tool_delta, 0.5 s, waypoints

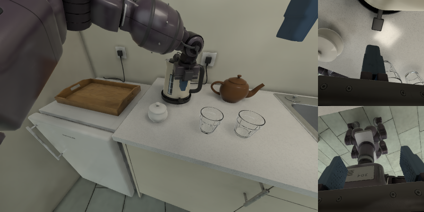R 205 8 145, 0 100 0, 96 0 -29, 94. L 106 243 471, -2 99 10, 99 1 10, 0. Camera 382, 0 60 80, 100 0 0

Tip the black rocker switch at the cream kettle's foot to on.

R500500500 L502505518500500500501
